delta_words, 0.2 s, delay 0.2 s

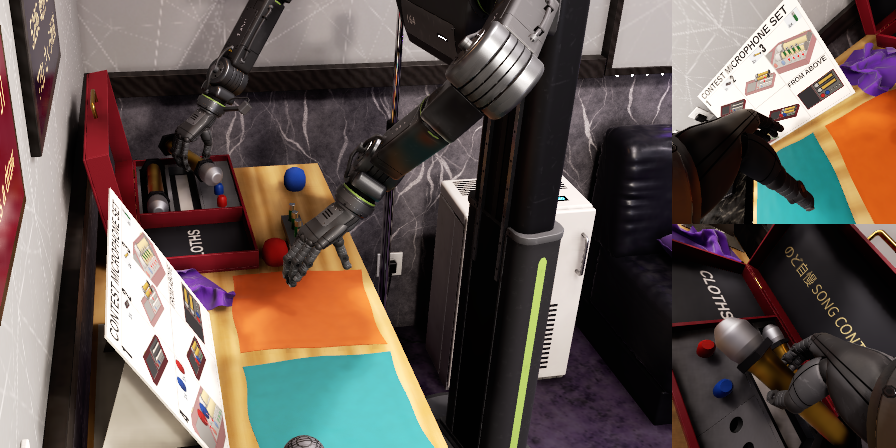R -283 821 1805, 0 100 0, -77 0 -64, 30, tips 12 18 104, 18 61 105, 3 61 105, -11 60 102, -23 57 91. L -6 734 1221, 0 100 0, 92 0 39, 81, tips 13 10 103, 18 -89 104, 3 -90 105, -11 -90 102, -24 -88 86. Base. Camera 911, 1 47 88, 100 -3 0

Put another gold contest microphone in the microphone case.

R left 17 down 7 near 8 cw 17 close 15t501530489i499482495m500491497r501494498l499499500 L right 0 tipaway 0
